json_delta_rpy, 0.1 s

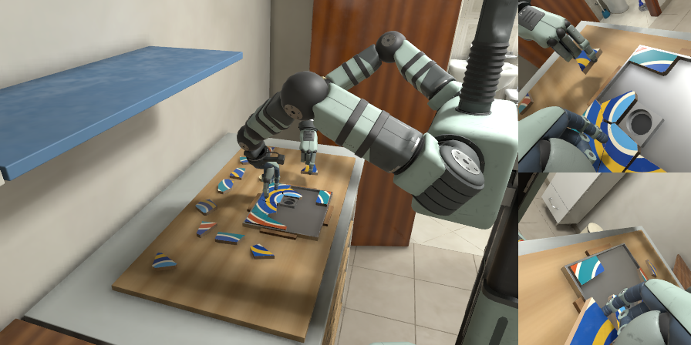R 470 -155 75, 0 0 -100, -37 93 0, 35, tips 12 7 105, 13 71 105, 6 37 53, -8 36 47. L 512 37 72, -12 14 -98, -7 99 15, 37, tips 12 -5 105, 13 -73 105, 5 -37 62, -8 -34 55. Base. Camera 67 920 639, 43 -78 -46, -88 -48 0

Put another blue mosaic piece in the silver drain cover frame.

{"right": {"position": {"x": -0.9, "y": 8.4, "z": 0.1}, "rotation": {"roll": 0.0, "pitch": 0.0, "yaw": 7.1}, "grip": 0.24}, "left": {"position": {"x": 4.3, "y": 14.3, "z": 0.3}, "rotation": {"roll": -0.4, "pitch": 0.6, "yaw": 6.5}, "grip": 0.47}}
